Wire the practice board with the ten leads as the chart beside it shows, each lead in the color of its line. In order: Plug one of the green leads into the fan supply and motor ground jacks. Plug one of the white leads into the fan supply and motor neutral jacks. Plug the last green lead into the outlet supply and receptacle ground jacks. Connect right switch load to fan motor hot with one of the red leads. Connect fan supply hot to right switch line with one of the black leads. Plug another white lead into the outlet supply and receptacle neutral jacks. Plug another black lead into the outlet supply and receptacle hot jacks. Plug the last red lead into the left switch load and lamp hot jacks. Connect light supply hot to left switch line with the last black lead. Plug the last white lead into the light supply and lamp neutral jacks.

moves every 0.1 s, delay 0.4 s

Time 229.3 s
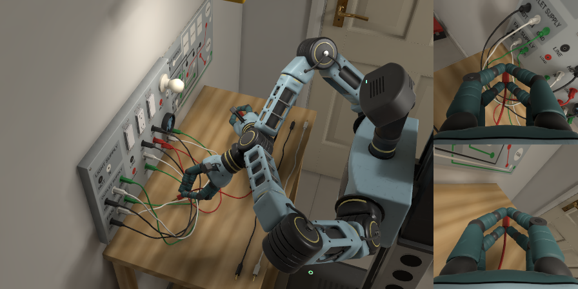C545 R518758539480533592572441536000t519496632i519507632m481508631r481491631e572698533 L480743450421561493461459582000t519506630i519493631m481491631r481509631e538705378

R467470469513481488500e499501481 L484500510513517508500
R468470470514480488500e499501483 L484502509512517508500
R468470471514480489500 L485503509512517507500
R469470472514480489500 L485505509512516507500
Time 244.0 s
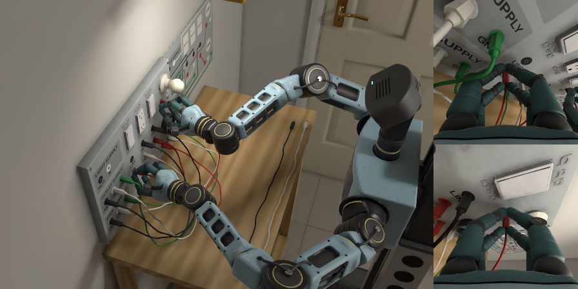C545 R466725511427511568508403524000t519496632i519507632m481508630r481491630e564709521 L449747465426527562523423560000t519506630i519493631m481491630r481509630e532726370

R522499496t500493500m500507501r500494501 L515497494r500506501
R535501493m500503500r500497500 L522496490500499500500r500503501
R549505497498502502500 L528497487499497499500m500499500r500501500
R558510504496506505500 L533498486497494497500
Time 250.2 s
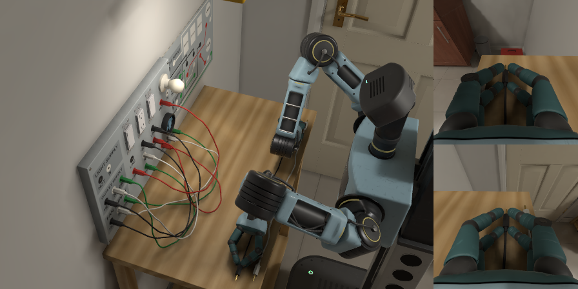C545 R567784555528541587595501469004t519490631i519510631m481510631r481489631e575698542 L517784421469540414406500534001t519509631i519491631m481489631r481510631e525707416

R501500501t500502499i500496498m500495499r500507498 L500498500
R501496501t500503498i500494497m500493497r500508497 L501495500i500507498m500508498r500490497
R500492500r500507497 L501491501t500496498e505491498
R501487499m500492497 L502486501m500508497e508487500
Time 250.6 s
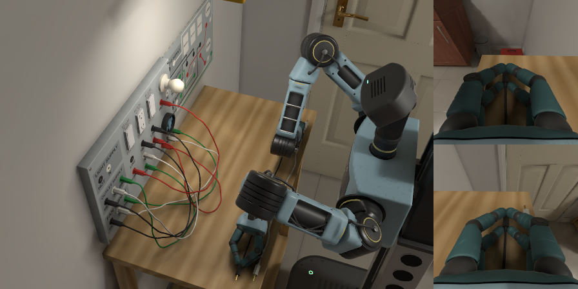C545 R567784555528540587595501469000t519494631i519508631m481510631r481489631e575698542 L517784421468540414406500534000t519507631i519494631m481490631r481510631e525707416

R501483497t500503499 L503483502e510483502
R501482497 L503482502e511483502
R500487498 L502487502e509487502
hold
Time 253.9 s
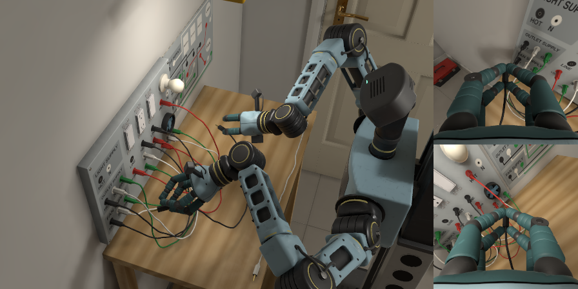C545 R505731495429552547570547553000t519494631i519507630m481509631r481491631e587684529 L469727428416554493484488598000t519506631i519494631m481490631r481509632e543716364

R442503463497479514500 L470481503504523507500
R443505467497481513500 L471483504504521507500
R448507473497484511500e476526484 L473486504503517507500
R453508480498488508500e477527483 L475489505503513506500
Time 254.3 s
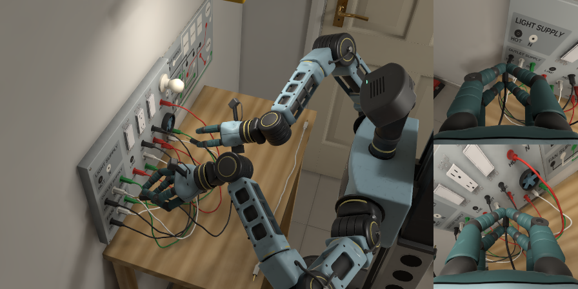C545 R486729481414543528549557566000t519494631i519507630m481509631r481491631e580690525 L459720429414549516510485598000t519506631i519494631m481490631r481509632e545720360

R460509488e477529488 L478493506
R467509495e478530493 L482496506
R478508500e483524497 L488498504
R488506501
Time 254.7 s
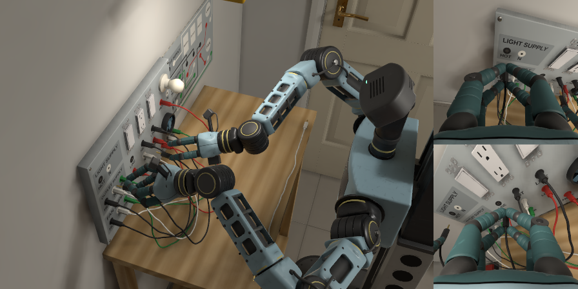C545 R469731472406533511531563571000t519494631i519507630m481509631r481491631e572698520 L450715431416542535530483594000t519506631i519494631m481490631r481509632e544722360

hold
hold
hold
hold
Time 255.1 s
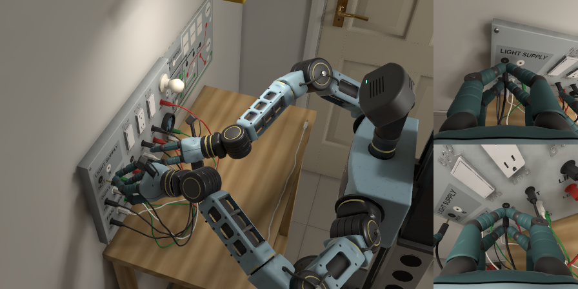C545 R459733470405531508527564572000t519494631i519507630m481509631r481491631e567705519 L445714432417540538534483592000t519506631i519494631m481490631r481509632e542721362

hold
hold
R502499502 L502499502
hold
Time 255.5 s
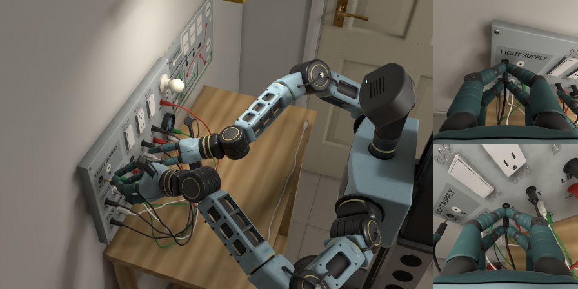C545 R459734470405531508527564572000t519494631i519507630m481509631r481491631e566705519 L445714432417540538534483592000t519506631i519494631m481490631r481509632e542721362

hold
hold
hold
hold
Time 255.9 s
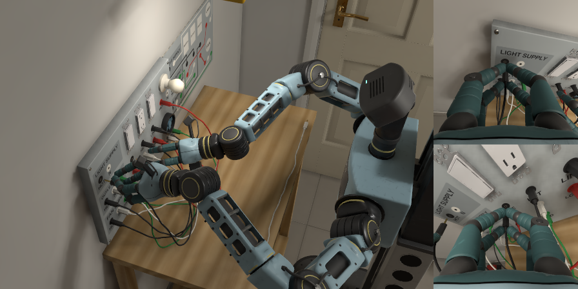C545 R459734470405531508527564572000t519494631i519507630m481509631r481491631e566705519 L445714432417540538534483592000t519506631i519494631m481490631r481509632e542721362

hold
R499500501 L499500501
R496501501 L496501501
R495501502 L494502502
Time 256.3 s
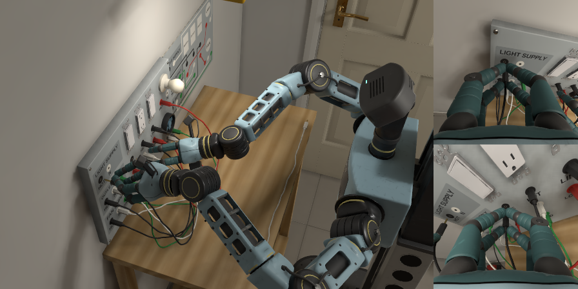C545 R459734470405531508527564572000t519494631i519507630m481509631r481491631e566705519 L445714432417540538534483592000t519506631i519494631m481490631r481509632e542721362

R494500503 L494501502
R495500503 L495500503
R495499503 L495499503
R496499503 L496498503
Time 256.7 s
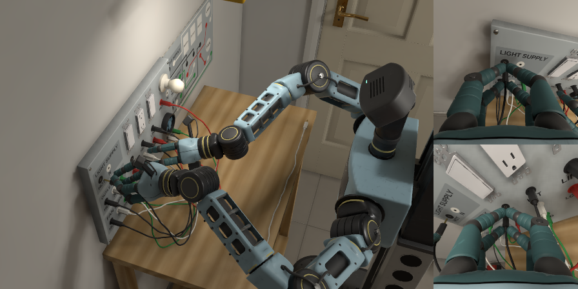C545 R458734471405531508527564572000t519494631i519507630m481509631r481491631e566706518 L444714432417540538534483592000t519506631i519494631m481490631r481509632e541721363

R497499502 L496498502
R496499503 L497498502
R495500504e496508500 L496499502
R494500504e494511501 L496499502
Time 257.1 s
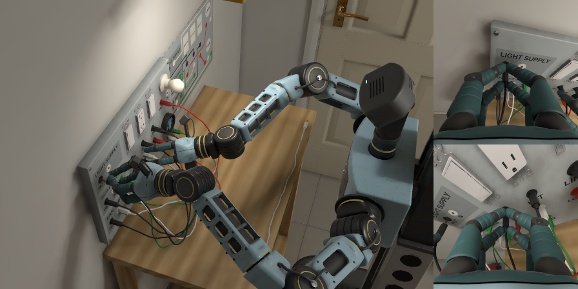C545 R456734471405531508527564572000t519494631i519507630m481509631r481491631e565707518 L442715433417540538534483592000t519506631i519494631m481490631r481509632e540720364

R493500505r500507498e494511502 L495500503
Rm500494498
hold
hold
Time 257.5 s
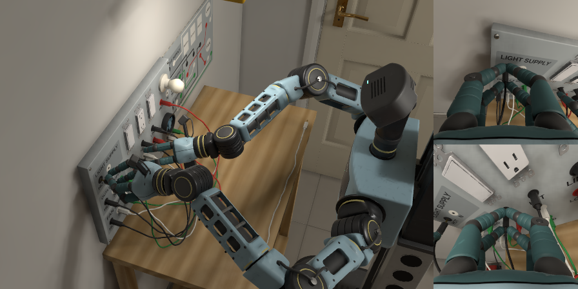C545 R456734471405532507527564572000t519494631i519507630m481509630r481490631e564709518 L441714433417540538534483592000t519506631i519494631m481490631r481509632e540719365

hold
R499501504 L493501503
R503501503 L490502505
R505501501 L489502506
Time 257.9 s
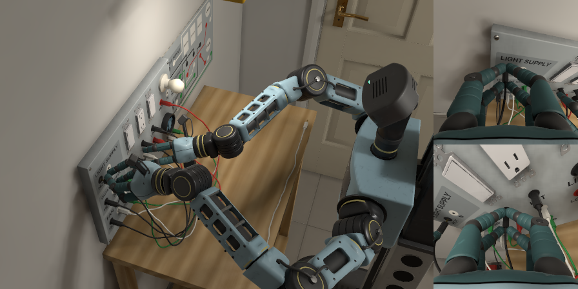C545 R456734471405532507527564572000t519494631i519507630m481508630r481490631e563710519 L441714433417540538534483592000t519506631i519494631m481490631r481509632e539719365

R507500500 L491502505
R508499499 L491502504
R508499498r500507497 L490503504
hold
L493502504
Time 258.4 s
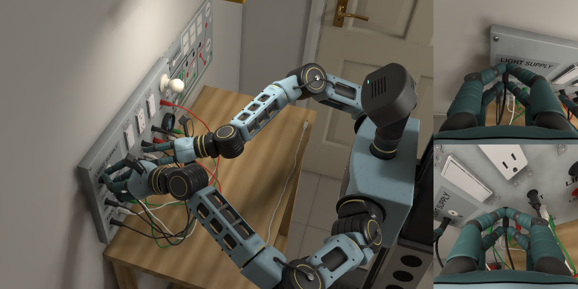C545 R456734471405531507527564572000t519494631i519507630m481509631r481491631e564709519 L439714434417541538534483592000t519506631i519494631m481490631r481508631e538718367

hold
hold
Lr500492497
hold
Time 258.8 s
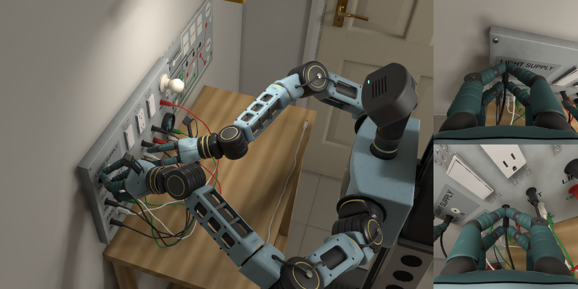C545 R459733470405531508527564572000t519494631i519507630m481509631r481491631e564708520 L438715434417541538534483592000t519506631i519494631m481490631r481508631e537718368

R498502502
R496503503
hold
hold
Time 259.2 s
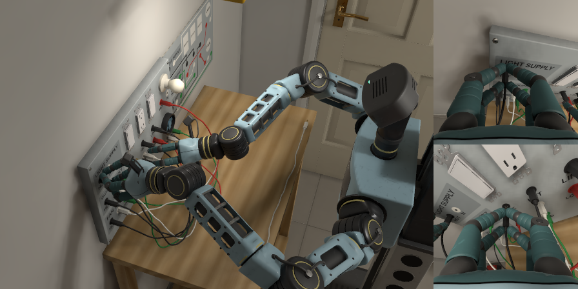C545 R459734470405531508527564572000t519494631i519507630m481509631r481491631e564708520 L438715434417541538534483592000t519506631i519494631m481490631r481508631e537718368

hold
hold
L498500502
L502498500i500506497
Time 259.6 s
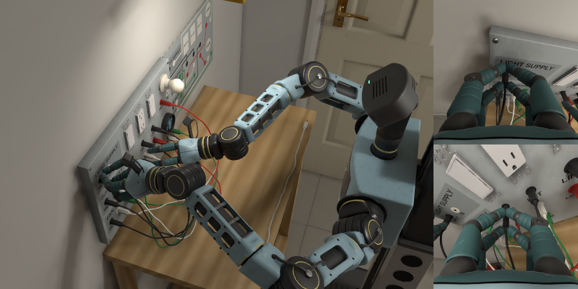C545 R458734470405531508527564572000t519494631i519507630m481509631r481491631e564709520 L438715434417541538534483592000t519506631i519494631m481490631r481508631e537718368

L504498499t500499499i500502498m500505498r500496498
L505498499t500505500i500495500m500499500r500503500
L507498499t500509500i500491500m500495500r500507500
L508498498t500509500i500491500m500494500r500508500e505499496
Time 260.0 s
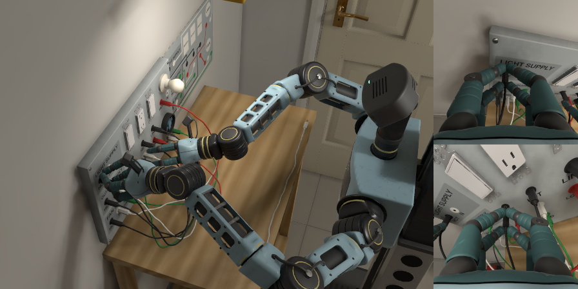C545 R458734471405531508527564572000t519494631i519507630m481509631r481491631e564709520 L438715434417541538534483592000t519506631i519494631m481490631r481508631e538718367

hold
L506498499r500503500
Lm500499500
hold
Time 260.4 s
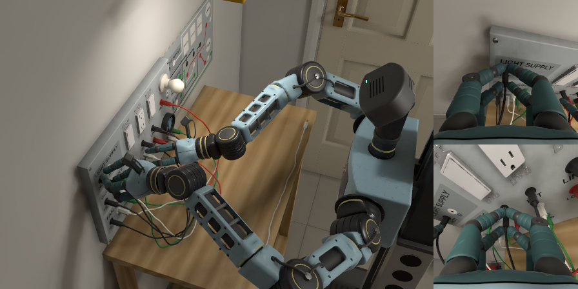C545 R457735471405531508527564572000t519494631i519507630m481509631r481491631e564708520 L438714434417540538534483592007t519512631i519489631m481487631r481512631e539719366

hold
hold
R502499500
R501498499
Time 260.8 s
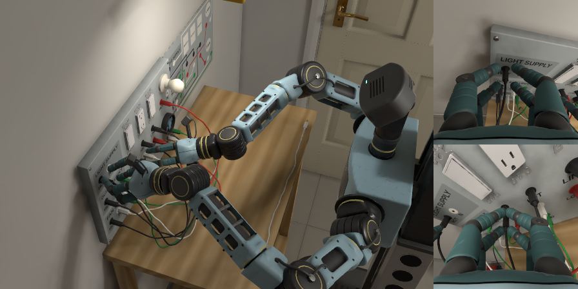C545 R458735471405531508527564572000t519494631i519507630m481509631r481491631e564708520 L440714433417540538534483592016t519516631i519484631m481484631r481516631e540718365

R500498500
R498498501
R496499503
R495499503
R496499503
R497499503
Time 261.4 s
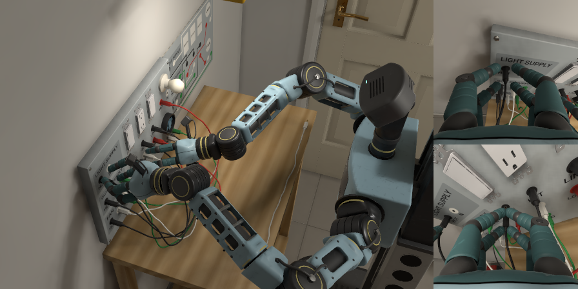C545 R457734470405531508527564572000t519494631i519507630m481509631r481491631e564709519 L440714433417540538534483592016t519516631i519484631m481484631r481516631e540718365

R498499503
R498499503
R498499503
R497500503 L501500501
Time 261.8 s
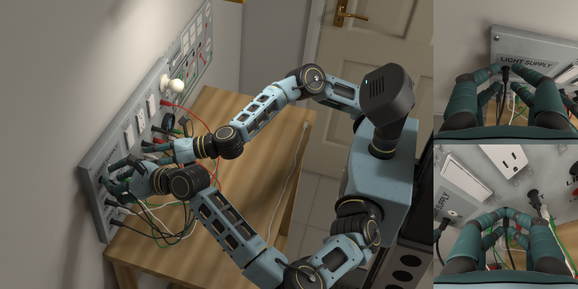C545 R455734471405531508527564572000t519494631i519507630m481509631r481491631e564710519 L440714433417540538534483592016t519516631i519484631m481484631r481516631e540718365

R497500503
hold
R499499502500500501500
hold
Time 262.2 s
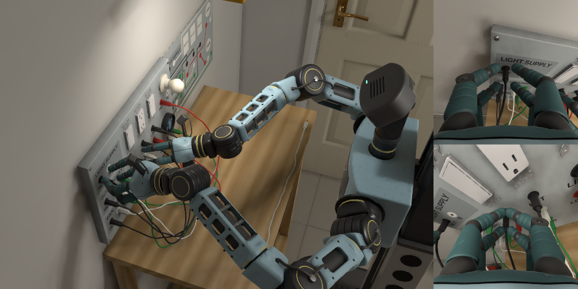C545 R455734472405531507527564572000t519494631i519507630m481509631r481491631e563710519 L440714433417540538534483592016t519516631i519484631m481484631r481516631e540718365

R501499501
hold
hold
hold
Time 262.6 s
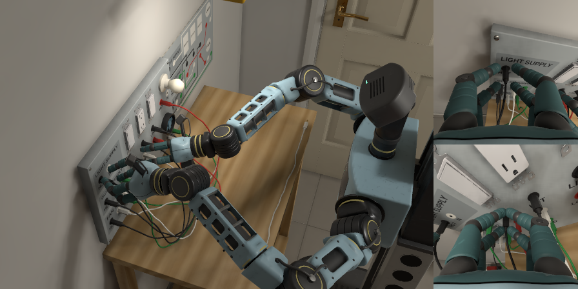C545 R454734472405531507527564572000t519494631i519507630m481509631r481491631e563711519 L440714433417540538534483592016t519516631i519484631m481484631r481516631e540718365

hold
R498499502
R494499503
R492500504
R492501504
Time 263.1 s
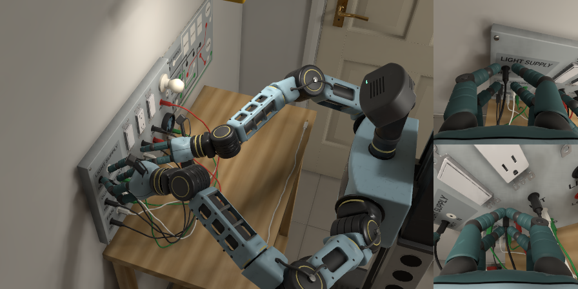C545 R454734472405531507526564572000t519494631i519507630m481509631r481491631e563711519 L440714433417540538534483592016t519516631i519484631m481484631r481516631e540718365

R491502505
R490503506
hold
hold
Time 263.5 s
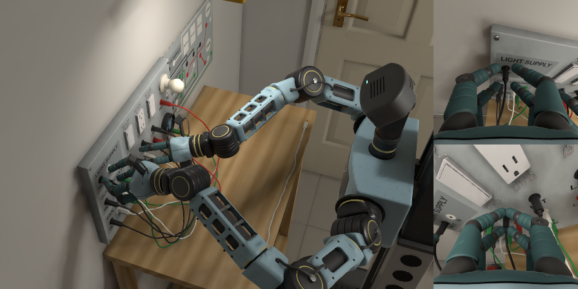C545 R453734472405531507526564572000t519494631i519507630m481509631r481491631e563712518 L440714433417540538534483592016t519516631i519484631m481484631r481516631e540718365

hold
hold
hold
hold
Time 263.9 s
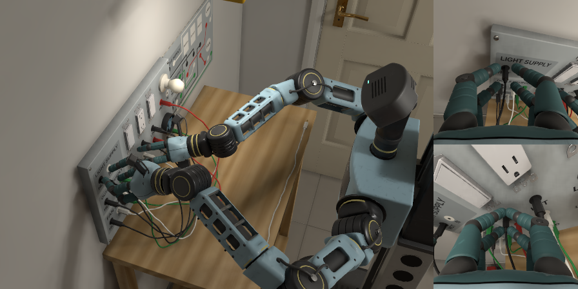C545 R452734472405531507526564572000t519494631i519507630m481509630r481491630e562713518 L440714433417540538534483592016t519516631i519484631m481484631r481516631e540718365

R499499503
R503498501
R505498501t500500499i500498499m500497499r500503499
R506498500t500494500i500505500m500502500r500498500
R508498499t500491500i500509500m500506500r500494500
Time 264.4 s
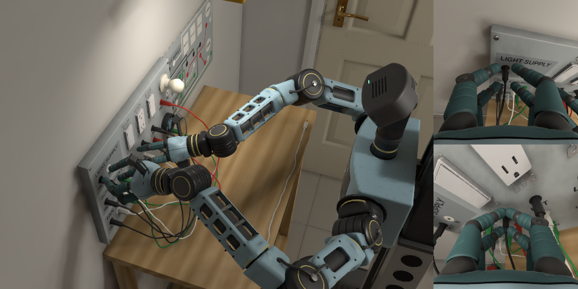C545 R452734472405531507526564572000t519494631i519507630m481509630r481491630e562713518 L440714433417540538534483592016t519516631i519484631m481484631r481516631e540718365

R511498499t500491501i500509501m500507501r500493501 L505498500
R522498500 L515498497
R534498504m500503500r500497500 L526499494
R547500513500502499500m500501500r500499500 L537503493500499499500
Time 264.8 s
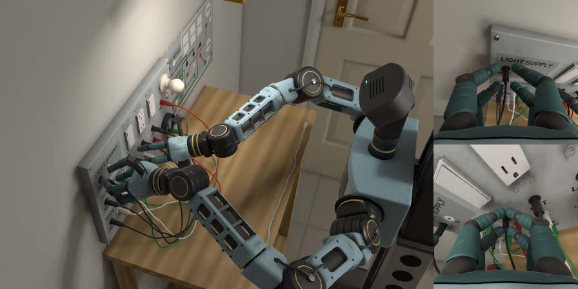C545 R452734473405531507527564572004t519489630i519510630m481511631r481489631e563712519 L439715434417540538534483592016t519516631i519484631m481484631r481516631e540718365

R556503523500504498500e521469533 L543507495500497498500
R560507533500510495500e523470530 L543513498499491497500
R560511540501515492500t500498500i500502500m500502500r500498500e523474524 L541518501499485495500t500502500i500498500m500498500r500502500
R559514544501520489500e521479518 L538522503499480494500
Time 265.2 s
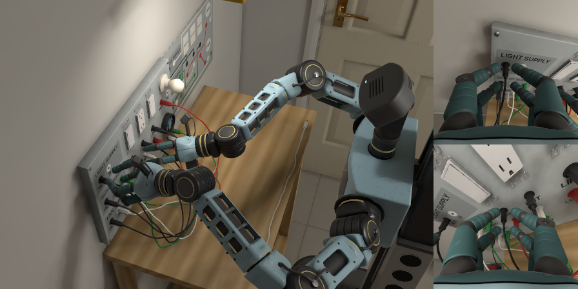C545 R461734473405531508527564572016t519484631i519516631m481516631r481484631e566706524 L445715432417540538534483593016t519516631i519484631m481484631r481516631e542721362

R557515546502522488500 L537524503499478494500
R556516548502524487500 L536525504499477494500
R555517549502524487500 L535526504499476495500
R554518549502524487500 L534527504499476495500
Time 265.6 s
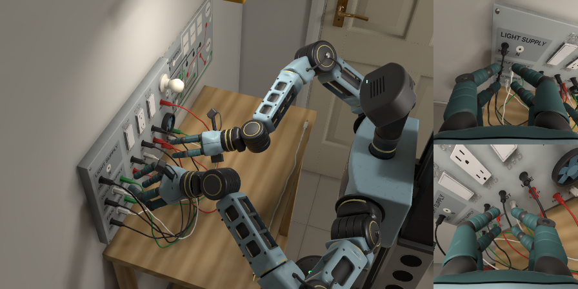C545 R481738486410537522542562567019t519482631i519517631m481518631r481482631e573697533 L459721431414545525518482597019t519518631i519483631m481482631r481518631e546724358

R554518549502524487500 L534528504499475495500
R553518549503524487500e512493512 L534529504499475494500e488475522
R553519549503525486500 L534529504499475494500
R553520548502525486500 L535529503498476494500
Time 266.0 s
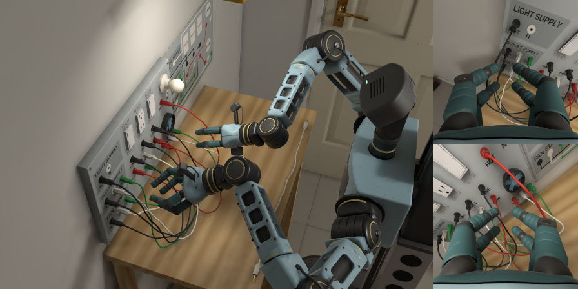C545 R496743499421546540561555557020t519482631i519518631m481518631r481482631e578693538 L468728432413549506496482598020t519518631i519482631m481482631r481518631e544721360

R553520548502525487500 L535530502498476495500
R554520547502525487500 L536531501498475495500
R554520547503524487500 L537531500498475495500
R555521545503524486500 L538531500498475495500e488477537
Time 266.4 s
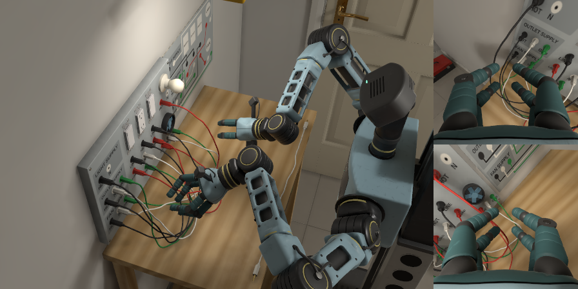C545 R512749514440555559580545540020t519482631i519518631m481518631r481482631e582691543 L479737432417554483470483594020t519518631i519482631m481482631r481518631e541714367

R555522545503524486500e508503518 L540532499498475496500e493473539
R557522543502524487500e512498513 L541532497497475496500e498469542
R558523542502524487500e514495510 L543532495497475496500e501469543
R559523540502524487500e513497511 L545532492497474496500e503470545
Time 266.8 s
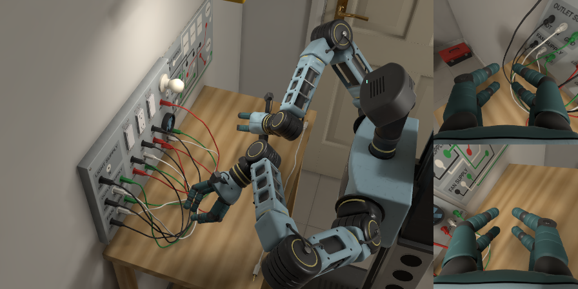C545 R529755528464559572592533519020t519482631i519518631m481518631r481482631e585692549 L490747432427557462447487584020t519518631i519482631m481482631r481518631e536708377

R560524538502524486500e510502515 L547533490497474496500e500479542
R560524536502524486500 L549533488496474496500e500484541
R559524532502523487500 L550534487496475496500e498489539
R556524527502521487500 L548532486495477496500e496495535
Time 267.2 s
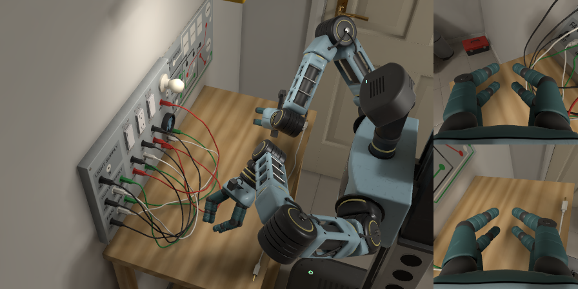C545 R547762542491561579598520496020t519482631i519518631m481518631r481482631e589691553 L502757430441558444427491568020t519518631i519482631m481482631r481518631e536699389

R552523521502519489500 L545530485495480497500
R543523515501514492500 L539528485497485497500
R534521510 L531525486498490498500
R522516505500504497500 L520518490
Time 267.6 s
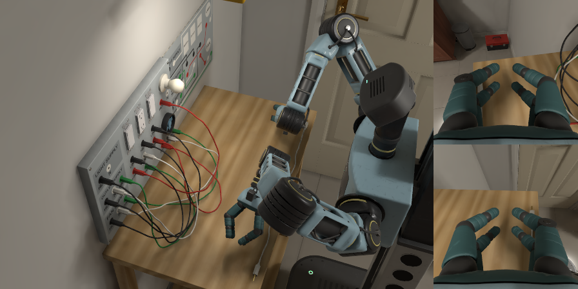C545 R565770552518559579596507473020t519482631i519518631m481518631r481482631e592693559 L517768426460557429412496547020t519518631i519482631m481482631r481518631e536694401

hold
L505504498
hold
hold
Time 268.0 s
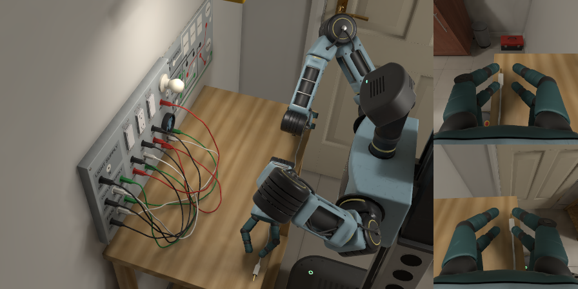C545 R578777556531556577593501462020t519482631i519518631m481518631r481482631e592696562 L528776422471556422406500535020t519518631i519482631m481482631r481518631e533696407

hold
hold
L501500499
R502499499
R503498498 L500501499
